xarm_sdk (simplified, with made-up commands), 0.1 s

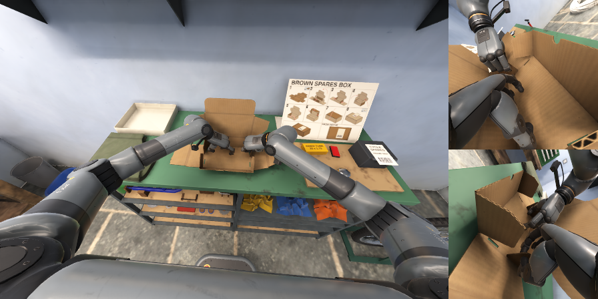R 606 -89 38, 43 -4 -90, 13 99 1, 0, tips 17 36 106, 24 50 108, 6 46 61, -14 43 56. L 603 54 16, 17 0 -99, -5 100 -1, 46, tips 17 -6 110, 28 -93 116, 6 -44 75, -13 -40 67. Base. Head 4 50. Camera 123 6 608, 64 5 -77, 7 -100 0
right.set_servo_cartesian([605.7, -89.4, 37.7, 179.2, 25.5, 172.2])
right.set_gripper_position(0)
right.move_thumb(16.7, 35.8, 106.5)
right.move_index(24.2, 49.9, 107.8)
right.move_middle(5.6, 45.9, 61.0)
right.move_ring(-13.6, 43.2, 56.0)
left.set_servo_cartesian([603.2, 54.0, 16.0, -179.7, 9.6, -177.3])
left.set_gripper_position(411)
left.move_thumb(16.8, -5.5, 110.1)
left.move_index(28.1, -93.2, 115.8)
left.move_middle(5.6, -43.7, 74.8)
left.move_ring(-13.1, -40.1, 67.1)
base.move(0.0, 0.0, 0.0)
head.move(4.1, 50.1)

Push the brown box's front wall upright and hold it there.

right.set_servo_cartesian([607.1, -88.8, 26.2, 179.8, 24.4, 172.9])
right.set_gripper_position(3)
right.move_thumb(19.7, 51.8, 98.5)
right.move_index(23.2, 38.0, 98.8)
right.move_middle(5.6, 45.4, 63.1)
right.move_ring(-13.5, 43.2, 56.0)
left.set_servo_cartesian([596.6, 61.1, 63.8, -178.1, 8.6, -177.1])
left.set_gripper_position(359)
left.move_thumb(16.8, -10.5, 111.1)
left.move_index(27.1, -87.2, 114.8)
left.move_middle(5.6, -43.7, 74.7)
left.move_ring(-13.1, -40.1, 67.2)
base.move(0.1, 0.0, 0.0)
